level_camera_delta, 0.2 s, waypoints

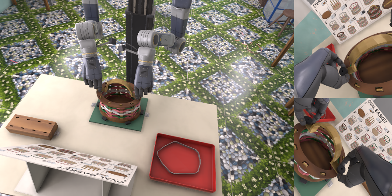R -166 664 598, 0 100 0, 26 0 -97, 9, tips 13 30 124, 16 64 125, 6 44 69, -10 40 61, -21 40 55. L 13 664 566, 0 100 1, 9 -1 100, 8, tips 17 -31 124, 16 -66 125, 6 -43 68, -10 -40 61, -21 -39 55. Base. Camera 813, 6 77 63, 100 -7 0

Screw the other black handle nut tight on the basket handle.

R500500500500548500491t503512497i501488496m500500497r500500497l501500499 L501500498499548500492t499490497i501512497m500500497r500500497l500499498 B500500500
